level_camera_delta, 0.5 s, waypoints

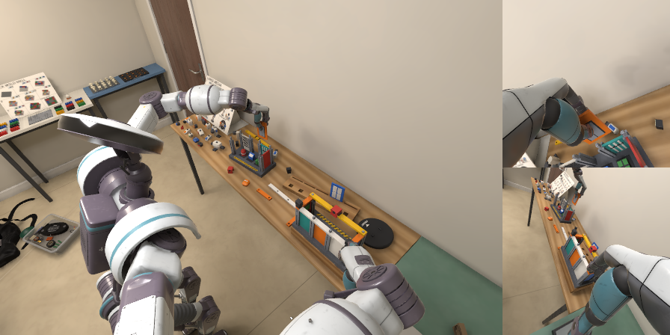R 183 721 296, 0 100 0, 13 0 99, 119, tips 21 -14 152, 30 130 154, 6 130 154. L -28 802 1167, 1 100 4, -67 4 -74, 2, tips 22 -48 153, 30 -69 154, 6 -70 155. Camera 1065, -7 68 73, 99 11 0

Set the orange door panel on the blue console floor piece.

R500501500500500500500t500500500i500500500m500500500 L454534545500501500498t501490497i500506498m500503499
